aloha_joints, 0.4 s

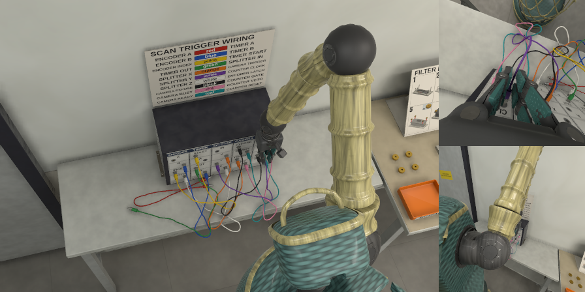R joints 150 16 -12 135 -34 -14 39, 500 -359 208, 1 -1 -100, 42 91 0, 11. Torso joints 787. Base. Camera 11 340 1729, 36 -34 -87, -65 -76 3
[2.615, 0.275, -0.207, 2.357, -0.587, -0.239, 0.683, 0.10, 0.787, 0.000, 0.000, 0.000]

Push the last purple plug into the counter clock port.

[2.608, 0.293, -0.203, 2.327, -0.602, -0.261, 0.690, 0.00, 0.787, 0.000, 0.000, 0.000]
